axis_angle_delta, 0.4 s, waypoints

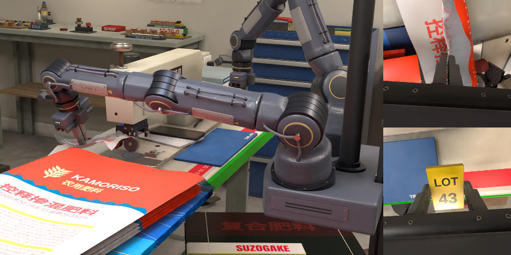R 401 -366 95, 0 0 -100, 0 -100 0, 54. L 691 169 73, -7 -40 -91, -16 -90 40, 2. Base. Camera -225 1556 586, 37 -89 -28, -92 -39 2

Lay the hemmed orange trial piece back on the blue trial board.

right position: 0.0 0.0 0.0; rotation: -0.16 -0.95 0.25 0.1; gripper: 4.5
left position: -0.1 -0.1 -0.1; gripper: 0.6
base: 0.0 0.0 0.0
